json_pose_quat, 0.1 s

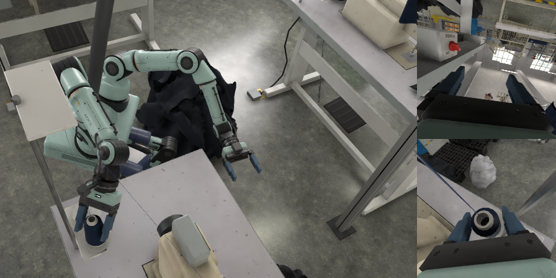R 66 -616 929, -15 -69 -71, -98 21 0, 66. L 499 -204 705, 49 -87 0, 87 49 0, 94. Camera 341 -1061 1967, 0 62 -79, 99 12 9
{"right": {"position": [0.066, -0.616, 0.929], "rotation": [0.295, 0.580, -0.721, 0.239], "gripper": 0.066}, "left": {"position": [0.499, -0.204, 0.705], "rotation": [0.610, 0.357, 0.611, -0.358], "gripper": 0.094}}

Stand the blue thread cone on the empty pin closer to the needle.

{"right": {"position": [0.067, -0.614, 0.930], "rotation": [0.296, 0.580, -0.721, 0.238], "gripper": 0.070}}
